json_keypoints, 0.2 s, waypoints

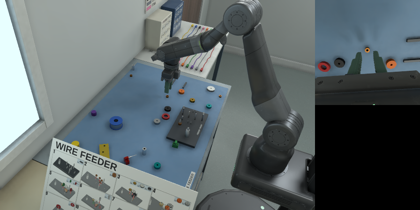R 570 -171 908, 0 1 -100, 1 -100 -1, 26. Base. Camera 253 843 1688, 26 -72 -64, -92 -39 7
{"arm": {"points": [569.7, -171.8, 1028.5, 570.1, -147.7, 908.6, 570.4, -194.0, 908.3]}, "base": [0.0, 0.0, 0.000]}

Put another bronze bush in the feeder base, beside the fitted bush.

{"arm": {"points": [569.7, -171.6, 1020.9, 570.1, -147.5, 901.0, 570.5, -193.8, 900.7]}, "base": [0.0, -0.1, 0.000]}
